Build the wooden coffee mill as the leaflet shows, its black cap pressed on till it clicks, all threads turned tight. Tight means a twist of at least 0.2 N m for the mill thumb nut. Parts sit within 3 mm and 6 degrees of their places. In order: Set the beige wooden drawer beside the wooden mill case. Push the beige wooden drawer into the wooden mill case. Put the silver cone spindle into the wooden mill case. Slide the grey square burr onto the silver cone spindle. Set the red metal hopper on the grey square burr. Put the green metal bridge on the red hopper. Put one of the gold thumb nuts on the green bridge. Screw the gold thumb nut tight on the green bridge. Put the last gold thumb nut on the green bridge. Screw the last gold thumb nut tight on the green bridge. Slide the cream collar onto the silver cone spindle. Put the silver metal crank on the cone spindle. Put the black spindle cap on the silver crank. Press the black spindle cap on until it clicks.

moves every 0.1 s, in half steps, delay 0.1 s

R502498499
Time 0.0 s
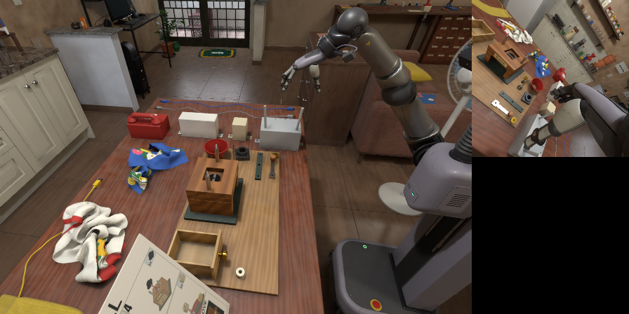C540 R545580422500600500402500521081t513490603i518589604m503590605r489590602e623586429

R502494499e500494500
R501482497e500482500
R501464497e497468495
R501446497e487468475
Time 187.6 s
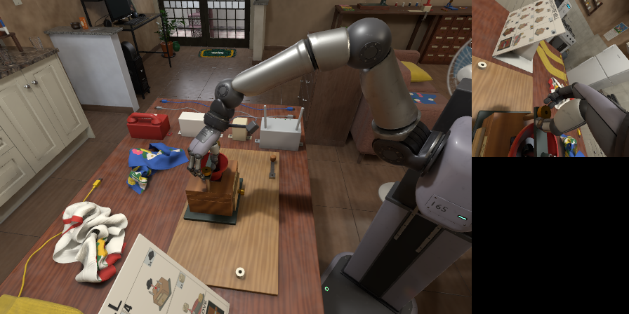C540 R478609367500600500434500425029t513519604i520560605m506561605r492533556e561536376

R502500504500376500500
R501500502500378500500
R503498501500392500500
R504498503500414500500
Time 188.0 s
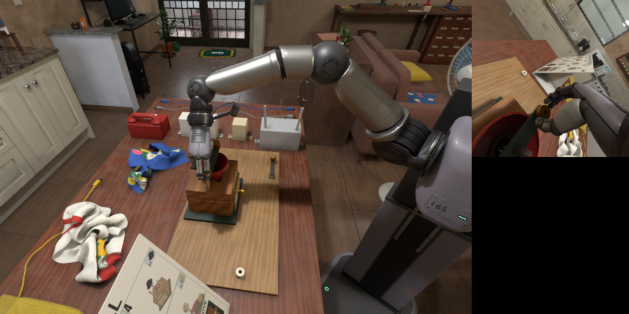C540 R478610367499600500494500400029t513519604i520560605m506561605r492533556e548548386

R505496502500446500500
hold
R504498500
hold
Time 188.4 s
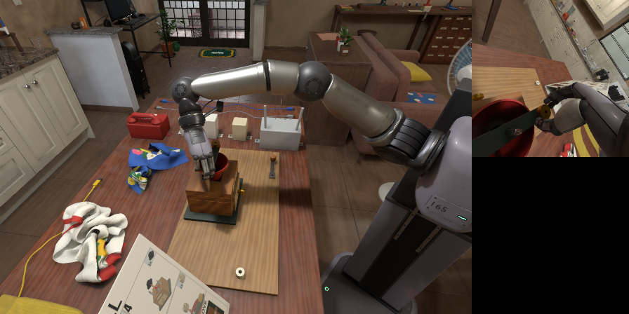C540 R478610367499600500534500406029t513519604i520560605m506561605r492533556e541559386

hold
R502498499500502500500t500504500i500496500m500495500
R502498499500504500500t500505500i500495500
R504498498500508500500i500495500m500494500
R504498498500516500500t499500500i500498500m500498500
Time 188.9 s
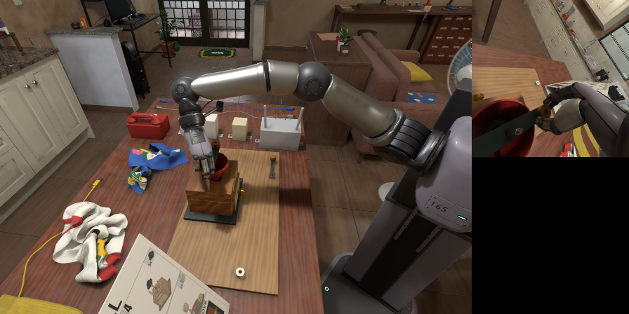C540 R478610367500600499533500406025t513520604i520558605m506558606r492533556e541559386

R504498498500534500500t501515496i499493498m499493497r500501499
R504498498500558500500t503530488i498487495m499487494r500500497e538448507
R503498496500586500500t506538481i498482493m499483491
R503496496501606502500t506537480i498482493r500500498
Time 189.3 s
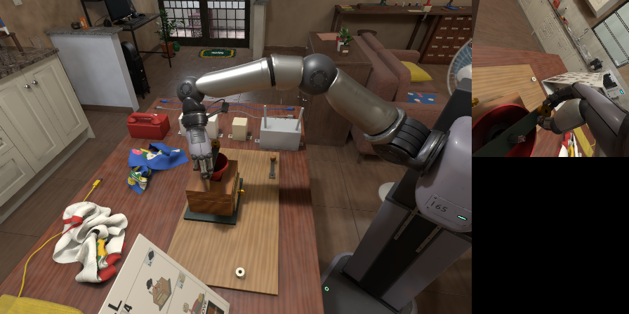C540 R478610367500600500515500401018t512523604i520554605m505554605r492534554e544554387

R503496496500620500500t507537479i497482492r500500498e576418472
R504496495500624500500t507534482i496484493m499485493r500500498
R503496496500626500500t507530486i496487495m499487494r500500498
R503496496501626502500t507525489i498489496m499490495r500500498e559456397
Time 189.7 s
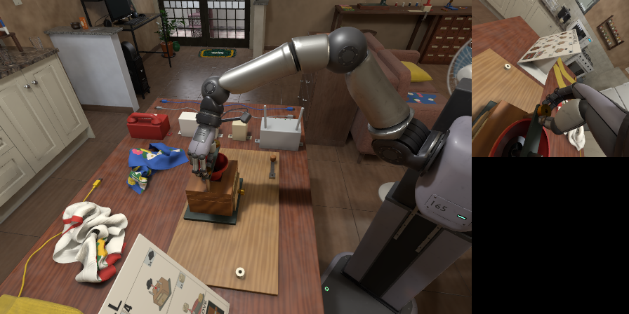C540 R478610367500600500450500414016t510525604i520553605m506553604r492534551e556540383

R503496496501626502500t507522492i498491497m499492497r500500498
R501496497501626502500t506519493i499492497m500493497r500500498
R501498497501626502500t505517494r500501498
R500498496501626502500t504518494i499490497m500492497
